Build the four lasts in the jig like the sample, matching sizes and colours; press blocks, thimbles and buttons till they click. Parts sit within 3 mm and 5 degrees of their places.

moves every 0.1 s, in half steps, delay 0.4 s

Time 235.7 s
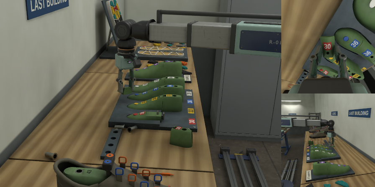C520 R489612570499600500583500555034e510555562

R574496404499412499500
R560502421499440499500
R551510433500466500500
R536514451
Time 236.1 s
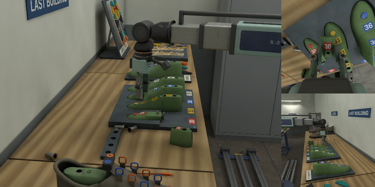C520 R504610549499600500542500591033e526553543

R521516473
R508512489
hold
hold
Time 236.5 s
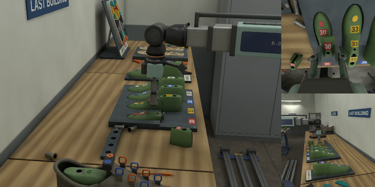C520 R514610537499600500511500599033e537552531

hold
hold
R500504500501500496500
R499506499503498491500
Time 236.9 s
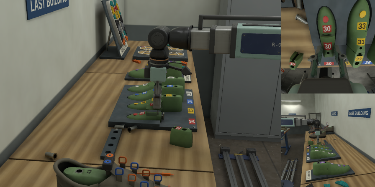C520 R516612534499600500509500600033e540554527

R499506499503498489500
R499508499503498489500
R500514500
R500520500
R500522500
R500520500
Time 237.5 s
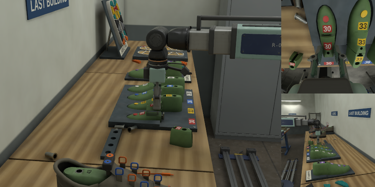C520 R515613534502600501509499600033e538555527

R500514500
hold
R500504500
hold
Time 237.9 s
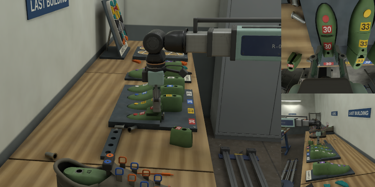C520 R515615534506600502508498600033e536557527

hold
R500508500
R500516500
R500522500
R499528499
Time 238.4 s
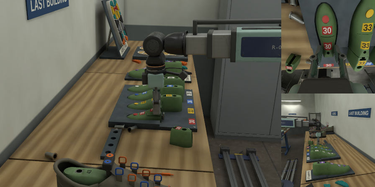C520 R515617534506600502508498600033e536558527

hold
R499528499
hold
hold
R497502500500500500500
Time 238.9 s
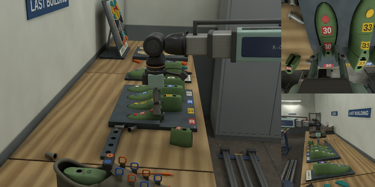C520 R515617534506600502508497600033e536559527

hold
hold
hold
hold
R497502500500500500515
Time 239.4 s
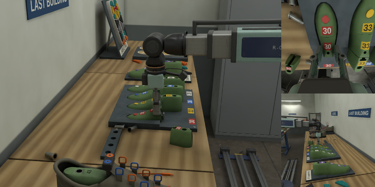C520 R515617534506600503508497600033e536559526

R497500500
hold
hold
hold
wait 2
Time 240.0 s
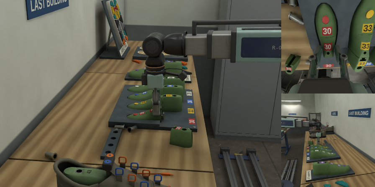C520 R515617534506600503508497600046e536559526

hold
R501492499
R503480494500500500508
R514458472500502500500
R526440442499508501500
R544440400499526504500
R558454369499546507500
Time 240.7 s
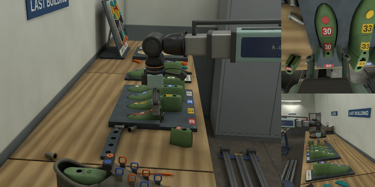C520 R515617534506600503508497600048e536559526

R565474353499560510500
R563492355499564510500
R554510376499548507500
R541524400
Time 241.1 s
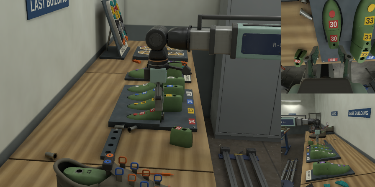C520 R518609527506600502513497599056e539552520

R526532436497512500500
R512530464
R505522486
hold
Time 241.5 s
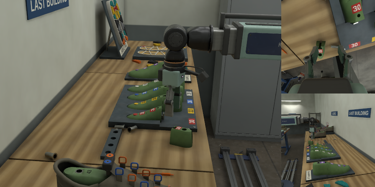C520 R528607505501600501542498591056e552550503

hold
hold
hold
hold
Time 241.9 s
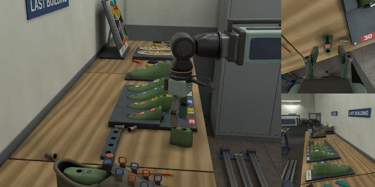C520 R531611497501600500547499588056e555553497

hold
R500508500
R500520500
R500544500
R501564501500500503500
R503564500
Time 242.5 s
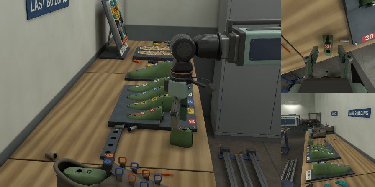C520 R531612496501600500547500588056e555554497

R503550500500500503460
R501530499500500500460
R501514499500500500460
R501506499500500500460
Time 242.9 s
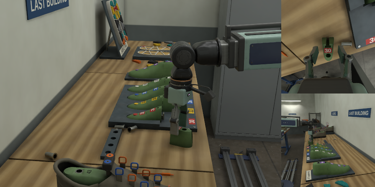C520 R531619496500600500547500588056e555558497

R503502500500500500463
hold
hold
R500502500
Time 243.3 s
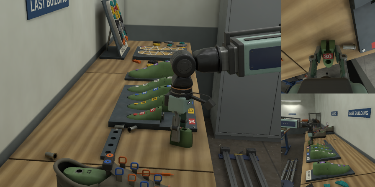C520 R531623496500600500547500588037e556563497

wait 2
R500496500
R499488504
R496466518
R495442537500496500500
R491426569500482500500
R489422601500466500500
R485428625500454500500
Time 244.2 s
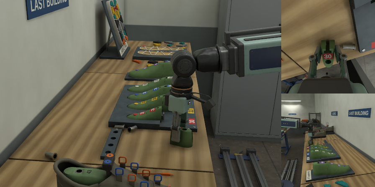C520 R531623496500600500547500588037e556563497

R483438635500450500500
R485458627501454499500
R486480615503460500500
R488508589503472500500
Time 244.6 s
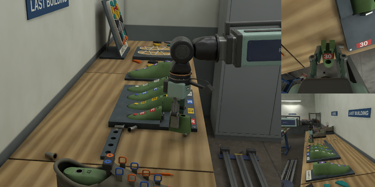C520 R530613505500600500540500591037e555555504

R492530562
R496536535
R497532517
hold
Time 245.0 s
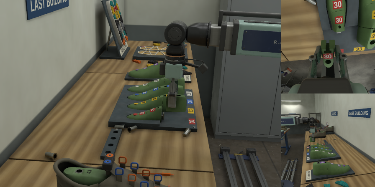C520 R528606525500600499516501599037e552549520

hold
hold
hold
R494508500
